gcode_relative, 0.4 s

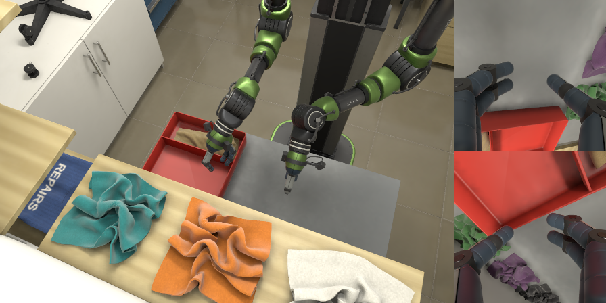R 496 -257 159, 28 -2 -96, -84 48 -25, 40, tips 0 -29 145, 12 28 146, -12 28 146. L 481 -14 160, 25 -1 -97, 97 5 25, 40, tips 0 29 145, 12 -28 146, -12 -28 147. Base. Camera 931 38 1183, -42 -24 -88, -38 92 -8

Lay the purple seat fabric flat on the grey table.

T1 G91 G1 X39.1 Y72.5 Z-7.7 A-2.8 B-3.7 C10.6 S39.8
T2 G91 G1 X46.2 Y56.1 Z-8.7 A-0.8 B-4.6 C0.6 S40.0
